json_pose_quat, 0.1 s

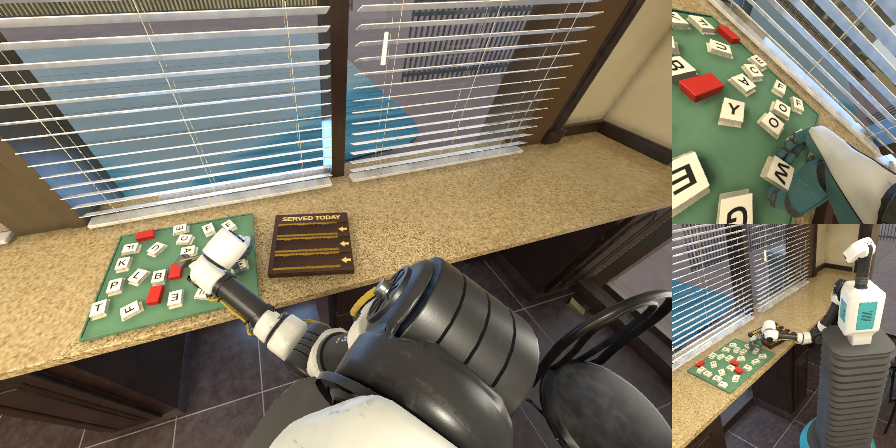R 539 -284 24, -1 0 -100, 82 -58 -1, 43, tips 15 18 124, 24 76 125, 6 76 125, -10 40 66, -22 39 60. Base. Head -56 46. Camera 37 -70 677, 39 -58 -72, -83 -56 0
{"arm": {"position": [0.539, -0.284, 0.024], "rotation": [0.003, -0.889, -0.459, 0.002], "gripper": 0.043, "thumb": [0.015, 0.018, 0.124], "index": [0.024, 0.076, 0.125], "middle": [0.006, 0.076, 0.125], "ring": [-0.010, 0.040, 0.066], "little": [-0.022, 0.039, 0.060]}, "base": [0.000, 0.000, 0.000], "head": [-0.978, 0.800]}

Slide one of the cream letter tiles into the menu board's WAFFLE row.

{"arm": {"gripper": 0.022, "thumb": [0.015, 0.030, 0.124], "index": [0.024, 0.064, 0.125], "middle": [0.006, 0.064, 0.125], "ring": [-0.010, 0.040, 0.065], "little": [-0.021, 0.040, 0.059]}, "head": [-0.975, 0.800]}
